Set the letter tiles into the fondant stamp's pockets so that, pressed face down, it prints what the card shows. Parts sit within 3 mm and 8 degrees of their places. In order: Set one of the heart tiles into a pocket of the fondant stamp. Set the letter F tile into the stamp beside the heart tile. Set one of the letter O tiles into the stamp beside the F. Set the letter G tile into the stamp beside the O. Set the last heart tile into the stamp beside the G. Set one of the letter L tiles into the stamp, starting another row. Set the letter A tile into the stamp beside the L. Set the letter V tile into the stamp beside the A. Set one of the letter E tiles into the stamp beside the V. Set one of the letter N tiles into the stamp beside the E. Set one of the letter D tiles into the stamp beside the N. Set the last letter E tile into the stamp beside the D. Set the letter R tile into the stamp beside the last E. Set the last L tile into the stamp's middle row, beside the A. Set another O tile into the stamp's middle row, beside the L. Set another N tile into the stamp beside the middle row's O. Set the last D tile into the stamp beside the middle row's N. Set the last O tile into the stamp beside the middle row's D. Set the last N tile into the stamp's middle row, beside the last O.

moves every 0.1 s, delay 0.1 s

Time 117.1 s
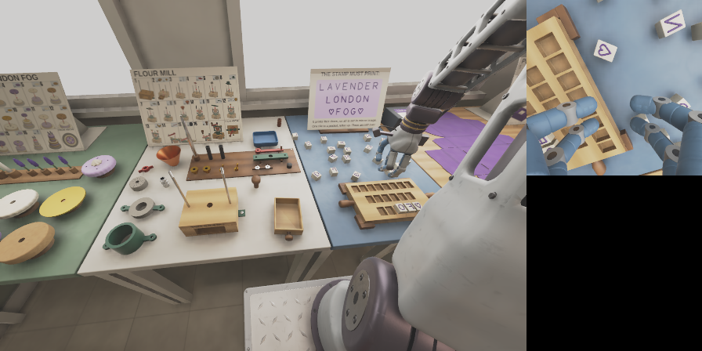C547 R606604366500600499533501595033t518475630i518524631m482527647r482472647e572479304

R510501567501521500500
R509504563501519500500
R508507554501517500500
R506510540501512500500
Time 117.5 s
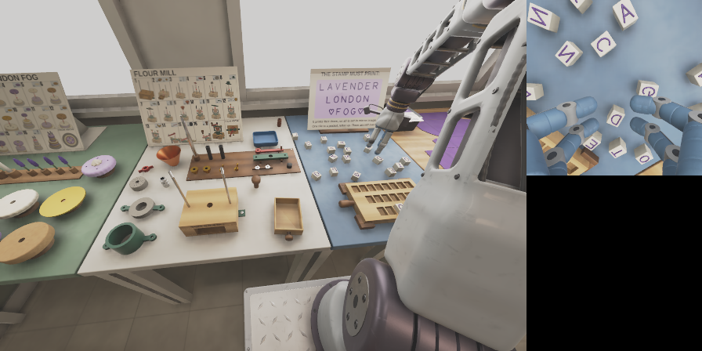C547 R611605395500600499560501580033t518475630i518524631m482527647r482472647e577492323

R504510525501508500500
R502506512
R501502504501501499500
hold
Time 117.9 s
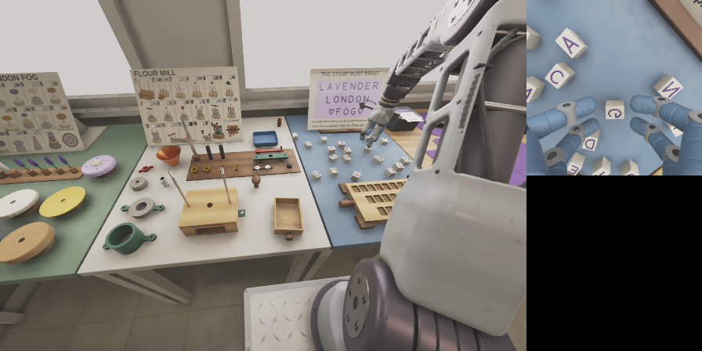C547 R613608407499600499570501571033t518475630i518524631m482527647r482472647e579501331

hold
R499507499
R499514499
R499515500
